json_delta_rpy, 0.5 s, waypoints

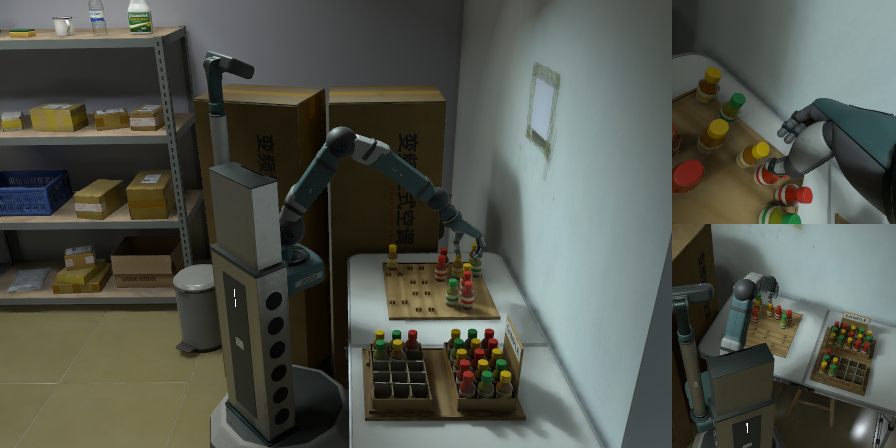R 513 -389 144, 0 0 -100, 74 -67 0, 38, tips 15 20 125, 21 73 125, 4 73 126. Base. Camera -965 -1462 1063, 59 70 -41, 76 -65 -2

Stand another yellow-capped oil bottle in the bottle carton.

{"arm": {"position": {"x": 9.3, "y": 3.4, "z": -21.6}, "rotation": {"roll": -0.1, "pitch": -0.3, "yaw": 0.6}, "thumb": {"thumb_x": -0.1, "thumb_y": 0.1, "thumb_z": 0.0}, "index": {"index_x": -0.1, "index_y": 0.8, "index_z": 0.1}, "middle": {"middle_x": 0.0, "middle_y": 0.7, "middle_z": -0.1}}, "base": {"forward": -0.3, "left": 0.0, "turn_left": 0.0}}
